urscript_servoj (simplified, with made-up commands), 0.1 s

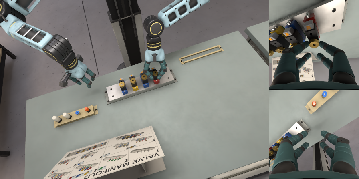R joints 45 69 -54 116 -107 90 -10, 413 -300 170, 0 0 -100, -61 -79 0, 33, tips 18 -24 131, 19 25 131, -19 25 131, -19 -24 131. L joints 76 25 -104 106 -134 66 164, 470 10 119, 41 -14 -90, 33 94 1, 22, tips 19 19 132, 19 -19 132, -19 -17 131, -19 16 131. Torso joints 845. Base. Camera 834 -110 763, -45 1 -89, 29 95 -14
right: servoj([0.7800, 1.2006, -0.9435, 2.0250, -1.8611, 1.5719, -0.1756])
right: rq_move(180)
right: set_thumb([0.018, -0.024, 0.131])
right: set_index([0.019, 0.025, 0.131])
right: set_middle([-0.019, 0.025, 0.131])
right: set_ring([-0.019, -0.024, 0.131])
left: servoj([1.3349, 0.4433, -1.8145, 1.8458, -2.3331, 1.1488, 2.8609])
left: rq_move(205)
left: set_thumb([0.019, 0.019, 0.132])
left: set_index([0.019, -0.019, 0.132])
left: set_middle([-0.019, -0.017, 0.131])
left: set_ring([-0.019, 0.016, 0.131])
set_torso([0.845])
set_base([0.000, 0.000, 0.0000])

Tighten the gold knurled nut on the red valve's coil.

right: servoj([0.7804, 1.2008, -0.9433, 2.0265, -1.8609, 1.5727, -0.1745])
right: set_index([0.019, 0.024, 0.131])
left: servoj([1.3870, 0.5197, -1.8563, 1.8450, -2.1763, 0.9161, 2.3593])
left: rq_move(243)
left: set_thumb([0.019, 0.011, 0.128])
left: set_index([0.019, -0.005, 0.126])
left: set_middle([-0.019, -0.006, 0.126])
left: set_ring([-0.019, 0.006, 0.126])
set_base([0.000, 0.000, -0.0002])
